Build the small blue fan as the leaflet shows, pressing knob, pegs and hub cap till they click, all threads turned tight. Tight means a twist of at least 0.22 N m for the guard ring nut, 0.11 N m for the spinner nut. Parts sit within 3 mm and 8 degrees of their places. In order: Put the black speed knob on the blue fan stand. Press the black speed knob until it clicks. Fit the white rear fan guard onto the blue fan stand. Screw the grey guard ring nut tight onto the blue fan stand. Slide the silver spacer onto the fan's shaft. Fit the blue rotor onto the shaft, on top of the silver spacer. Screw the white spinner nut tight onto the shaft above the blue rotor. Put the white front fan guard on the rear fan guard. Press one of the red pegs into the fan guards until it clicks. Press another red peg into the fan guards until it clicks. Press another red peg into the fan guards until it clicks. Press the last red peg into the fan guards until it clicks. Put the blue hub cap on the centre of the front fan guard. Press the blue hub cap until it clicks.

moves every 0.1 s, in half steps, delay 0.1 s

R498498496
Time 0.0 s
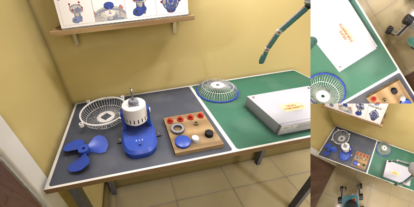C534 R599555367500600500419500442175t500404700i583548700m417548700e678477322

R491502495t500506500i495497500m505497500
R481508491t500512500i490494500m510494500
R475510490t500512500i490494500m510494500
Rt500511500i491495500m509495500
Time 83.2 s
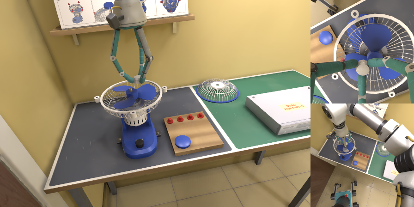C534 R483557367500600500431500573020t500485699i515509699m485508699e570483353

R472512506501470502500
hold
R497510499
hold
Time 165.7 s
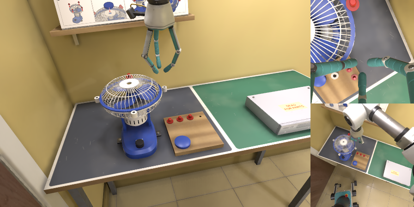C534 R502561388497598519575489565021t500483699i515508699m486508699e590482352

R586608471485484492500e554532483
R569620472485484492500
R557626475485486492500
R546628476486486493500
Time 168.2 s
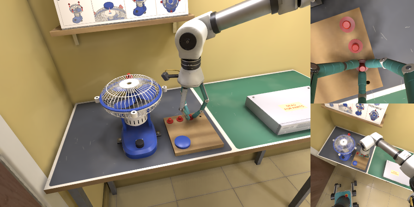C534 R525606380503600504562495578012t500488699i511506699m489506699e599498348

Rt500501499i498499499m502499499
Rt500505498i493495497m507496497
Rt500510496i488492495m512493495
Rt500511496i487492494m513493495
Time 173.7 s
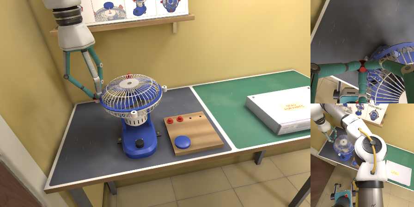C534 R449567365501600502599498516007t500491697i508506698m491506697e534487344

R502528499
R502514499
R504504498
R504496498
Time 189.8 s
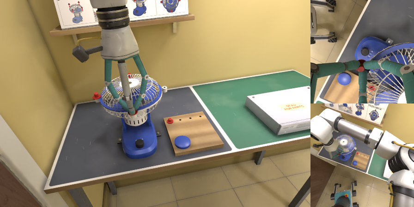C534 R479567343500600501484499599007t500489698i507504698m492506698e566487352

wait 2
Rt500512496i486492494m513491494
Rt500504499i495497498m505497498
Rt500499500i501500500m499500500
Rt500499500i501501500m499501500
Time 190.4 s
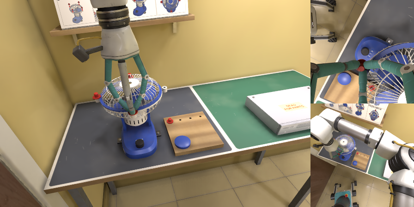C534 R479567343500600501484499599007t500489698i508505698m492506698e567487353

Rt500499500i501501500m499501500
hold
R499494498m499500500
R498482496500504500500
R499468498500512500500t500499500i501500500m498501500e501482502
R504458498499536503500e512480503
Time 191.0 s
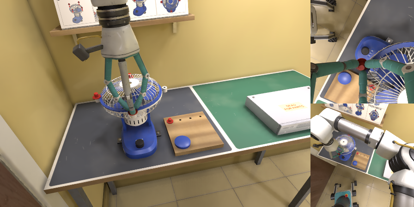C534 R479566343501600501485499599012t500486699i510506699m490507699e567486353

R512458503498562505500t500498500i503502500m497501500e526482503
R527464510496592506500i503502500
R539468517494612507500t500498501i503502501m497500501
R551478524494624505500
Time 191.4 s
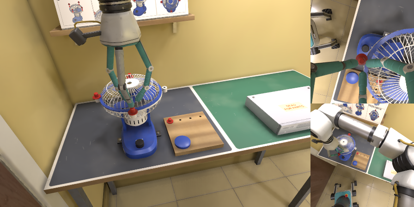C534 R481560344499600500512500599017t500484699i513507699m487508699e570483353

R560488529492630506500
R565498534492632506500i501500500
R566504537489632505500
R568512541486630504500
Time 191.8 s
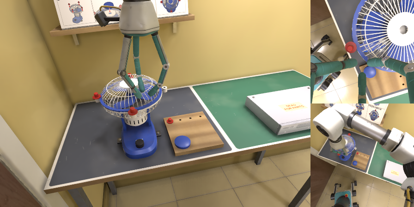C534 R489557348494600499573505568021t500483700i515508700m485508700e582484353

R567516544486630504500e588508485
R566520546486632502500e583506483
R567524548486632502500e577506481
R564528552483632501500e570512480
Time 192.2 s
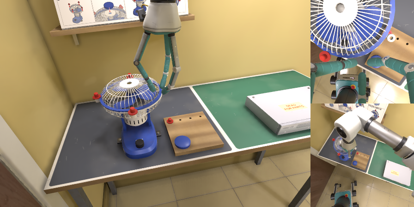C534 R498559355491600497599510512021t500483700i515508700m485508700e595485351

R562530552483630501500e568512479
R560534552480630500500e557514480
R557536551480630500500e551514481
R551540551478630499500e542514482
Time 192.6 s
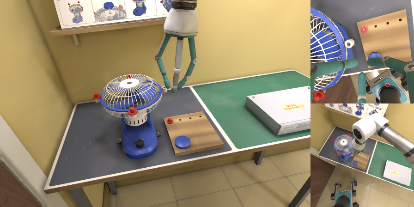C534 R509565364486599495576507436021t500483700i515508700m485508700e606487348

R545542549478630499500e537510485
R536546547477630498500e524514489
R525550544476630496500
R506556537475630494500
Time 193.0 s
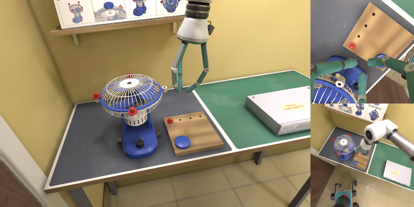C534 R517572372483598494515496401021t500483700i515508700m485508700e612489346

R488564530475630494500
R462576518476628491500
R445588506476624491500
R441588497479608492500
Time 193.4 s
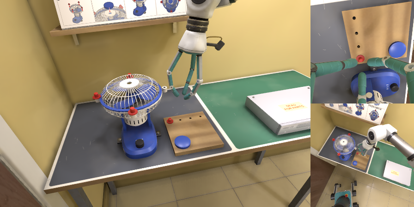C534 R516582378481598493447484417021t500483700i515508700m485508700e609493346

R449584491484590494500
R464570490489562496500
R478558491495536498500
R488538493
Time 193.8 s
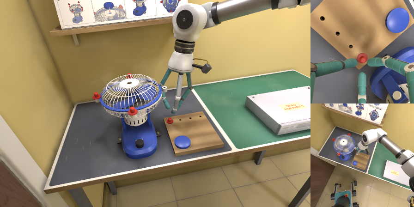C534 R508596378481598492412480458021t500483700i515508700m485508700e599500347

R496518495500506500500
R498504496
hold
hold
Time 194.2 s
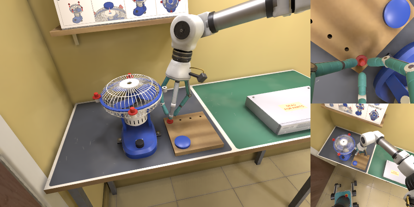C534 R506601377481598492409480464021t500483700i515508700m485508700e598502347

R498508496
R496520495
R495528494
R495528494
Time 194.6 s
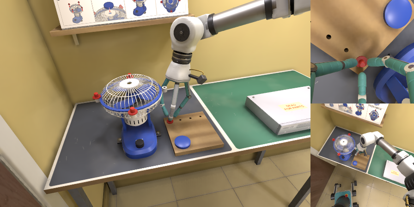C534 R506603377481598492409480464021t500483700i515508700m485508700e597503347

R496518497
hold
hold
Rt500503500i497499500m503499500
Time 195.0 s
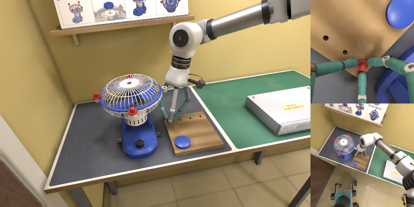C534 R506606377481598492409480464021t500483699i515508700m485508700e596505347

Rt500505500i495498500m505497500
Rt500505500i495498500
Rt500505500i495497500m505497500
Rt500505500i499499500m501500500
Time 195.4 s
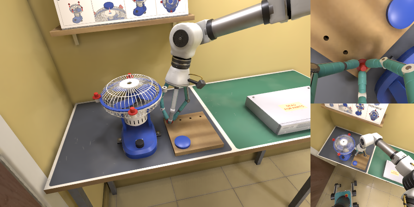C534 R506606377481598493409480464012t500488700i511507700m489506700e596505347

Rt500505500
Rt500504499i494496498m506497498
Rt500507497i489493496m511493496
Rt500511495i484490493m516490493
Ri485491493
Rm514492494
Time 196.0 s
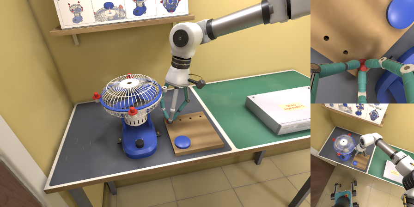C534 R506606377481598493409480464010t500489699i510506700m490505700e596505347

Ri486492494m514493494
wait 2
R498482496e505488502
R498462496
R505430497501504502500
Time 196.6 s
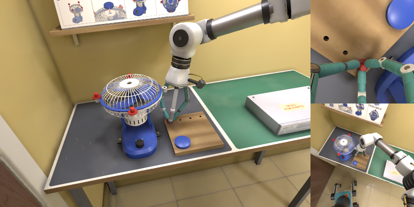C534 R506606377481598492409480464009t500489699i510505700m490505699e596505347

R514404498503506501500
R526382499504504500500
R533368500505502497500
R529358502
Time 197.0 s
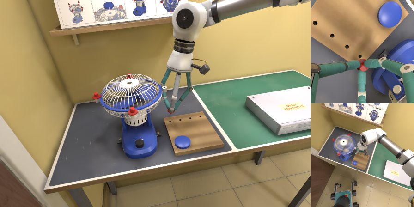C534 R508591377481598495408480466009t500489699i510505699m491505699e601498348

R519354498503500496500
R494360492501508497500
R472372482498516496500
R453396476496526497500
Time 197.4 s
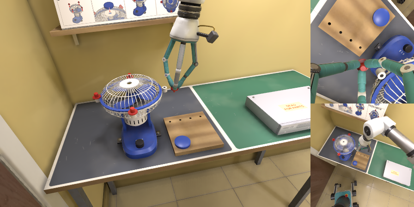C534 R510569377482598497407482467009t500489699i510505699m491505699e606489347

R445422473495530498500e458474515
R458462478495526498500e468484511
R473492484
R489508492
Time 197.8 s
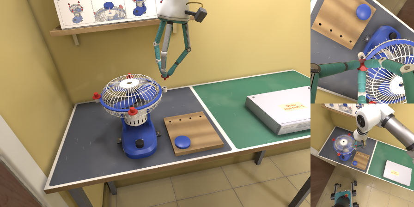C534 R503557374483598497403482482009t500489699i510505699m491505699e601485350

hold
Ri486491494
hold
hold
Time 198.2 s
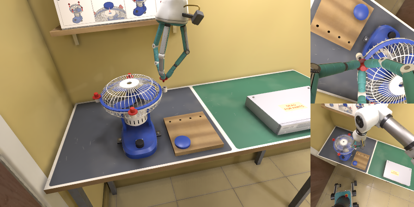C534 R502559373483598497403482484009t500489699i510505699m491504699e600485350

R496512497504502489500
R494524496505502482500
R493532494505502482500
R496530495
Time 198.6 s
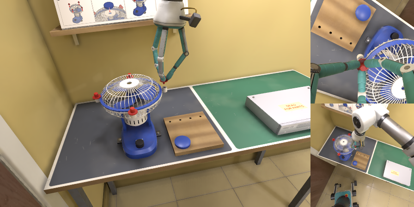C534 R502561373488599498402488484009t500489699i510505699m491504699e597485351

R498526496502500495500
R501524497
Ri485493494m514492494
hold
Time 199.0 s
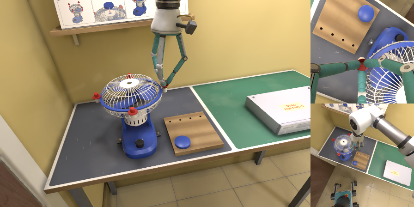C534 R502565373491600499402491484007t500490699i510504699m491504699e594486351

R499510498
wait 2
R499520498t500514495i479491492m519490492
R499530498t500515495i478490491m521489491
R499540498
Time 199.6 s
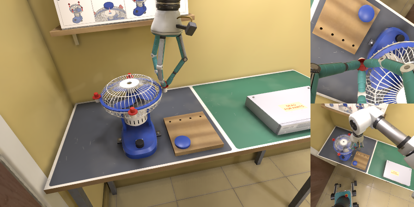C534 R502565373491600499402491484007t500490699i510504699m491504699e594486351

R499546498t500516494
R499540498
R499538498
R499528498
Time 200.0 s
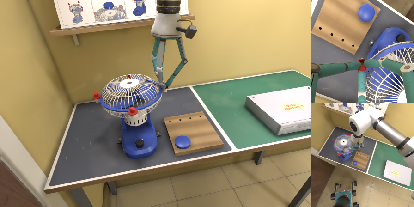C534 R502567373491600500402491484007t500491698i510504698m492504698e593487351

R499514498
R501504497
R501496497
hold
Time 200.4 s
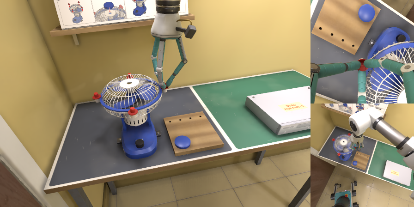C534 R502567373491600499402491484007t500491698i510504698m492504698e593487351

R500496496
R500496496
hold
hold
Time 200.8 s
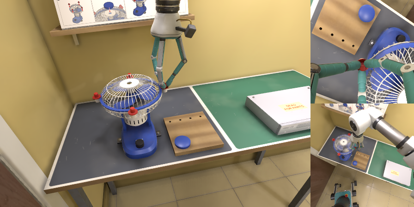C534 R502567373492600499402492484007t500491698i510504699m491504699e594487351

Rt500507498i489494496m511494496
Rt500499500i500499500m501500500
Ri501500500m499500500
Rt500499500i501501500m499501500
Rt500499500i501501500m499501500
Rt500498500m499501500
hold
Ri501501500m498501500
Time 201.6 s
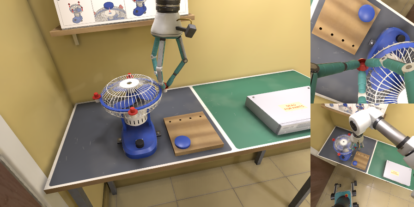C534 R502566373491600499402491484013t500487698i512506700m489506700e594487351

R500490496t500499501m498501500
R500474496t500498501i501502500m498501500
R508464485499498498500t500493501i505504500m495503500
R524462467t500488500i509506500m491506500
R541474446t500485500i513508500m487508500
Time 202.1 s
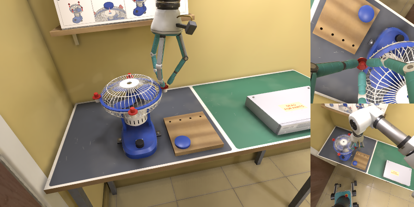C534 R502564373491600499402491484020t500484699i514508700m486508700e594486351

R555492430t500484500i515508500m485509500
R564522424502500499500t500488500i511506500m489506500
R564554424e567510477
R554582431
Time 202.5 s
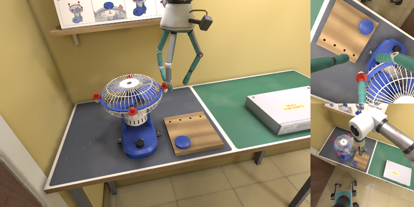C534 R510562364492600499402492483058t500464699i531518700m469518700e603485349

R540602439498498496500
R522614448500496496500
R505622458501492493500
R486620467500488491500
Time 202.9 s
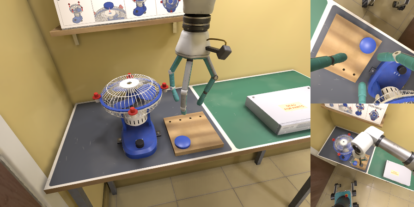C534 R517577354493600499402493483063t500462699i533519700m468519700e609489347

R474610477501486488500
R473594484502486490500e441538510
R480574490
R490550494
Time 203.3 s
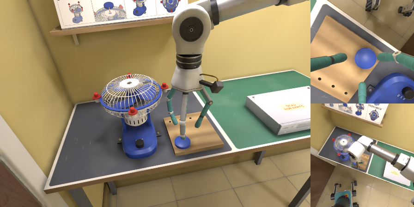C534 R515595350499600499403499476063t500462699i533519700m468519700e601497348

R496526497
R499510498
hold
hold
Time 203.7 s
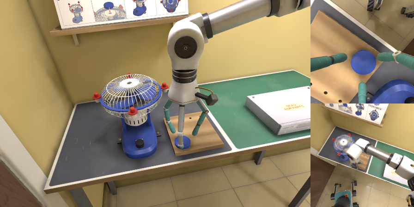C534 R514602350500600500403500474063t500462699i533519700m468519700e597499348

hold
R498508496
R497518495499498498500
R497526495
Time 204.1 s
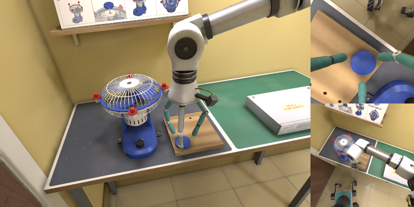C534 R514603350500600500403500474063t500462699i533519700m468519700e597499348

R497526495
R498518496
hold
hold
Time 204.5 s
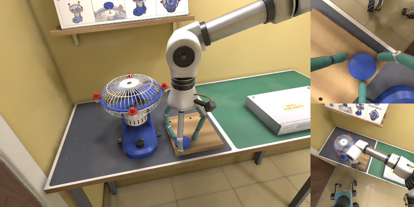C534 R513607349501600500404500473062t500462699i533519700m468519699e596501348

Rt500503500i497499500m502499500
Rt500505500i495498500m504498500
Rt500505500
R501500497t500505500i495497500m504498500
Rt500505500i496497500m504498500
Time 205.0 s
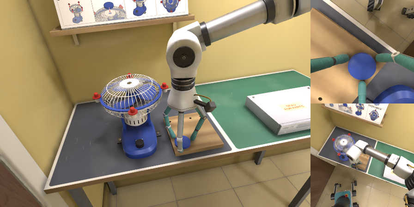C534 R513607349500600500404500473057t500466699i530517700m469517699e596501348

Rt500505500i496497500m504498500
Rt500499500i495497500m504498500
Rt500499500i500499500m504498500
Rt500503499i497498499m502499499
Rt500510498i490494497m509495498
Rt500514497i483490496m516491496
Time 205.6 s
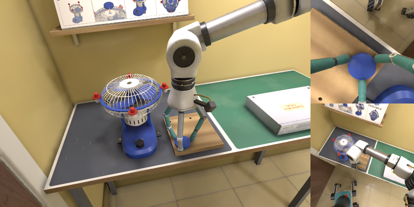C534 R513607349500600500404500473049t500469699i527516699m473515699e596501348

Rt500515497i481489495m518489495
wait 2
R501476497i483489495
R504450498m517490495
R510414498500502500500
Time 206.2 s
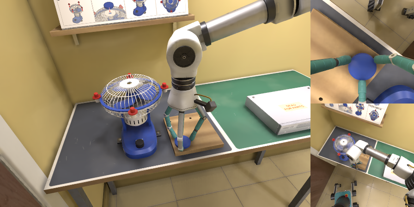C534 R514606349501600499404500473046t500471699i525516699m474515699e596501348

R519386498
R515368499500502500500
R503358505e530440503
R480358514
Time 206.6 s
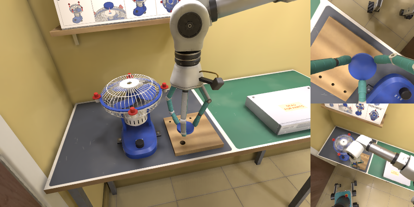C534 R516591349500600500403500474046t500471699i525515699m474515699e601495348

R457362520
R434374529
R418386537500498500500
R403402543i482489495m518491495
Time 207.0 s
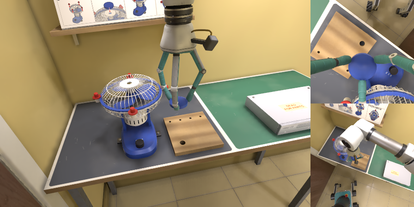C534 R511570353500600500403500474046t500471699i525515699m474515699e598487350

R392416547
R382432551
R377444553500500500500
R382458551e379476502
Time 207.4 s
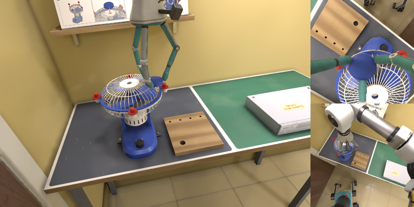C534 R492555361500600499404500473046t500471699i526516699m475516699e583482353

R395470545e396480496
R427490532e427490495
R458506518e458504495
R483512506
